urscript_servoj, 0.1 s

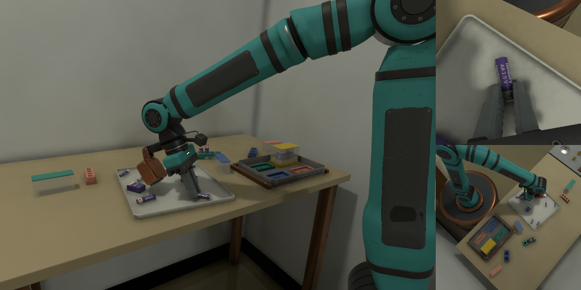R joints -44 3 118 -4 83 -7, 415 323 21, -26 -34 -91, -80 60 0, 13. Camera -243 541 367, 88 -37 -29, -37 -93 6
servoj([-0.7709, 0.0543, 2.0619, -0.0659, 1.4559, -0.1303])
rq_move(225)

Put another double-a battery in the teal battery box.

servoj([-0.7706, 0.0493, 2.0540, -0.0660, 1.4689, -0.1313])
rq_move(241)
